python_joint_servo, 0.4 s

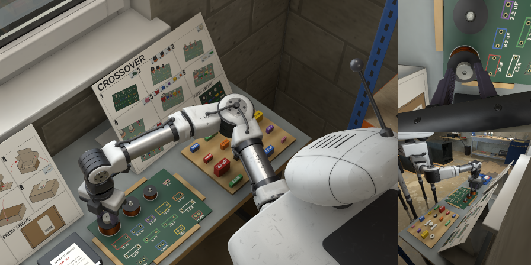R joints 25 100 -89 107 100 -88 146, 662 234 830, 0 0 -100, -90 -43 0, 33. Torso joints 518. Base. Camera -130 546 2180, 50 -39 -77, -61 -79 0
arm.servo_j([0.434, 1.747, -1.558, 1.864, 1.744, -1.535, 2.551])
arm.gripper.move(0.033)
torso.move(0.518)
base.move(0.000, 0.000, 0.000)

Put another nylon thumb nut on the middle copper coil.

arm.servo_j([0.439, 1.760, -1.534, 1.859, 1.764, -1.555, 2.546])
arm.gripper.move(0.041)
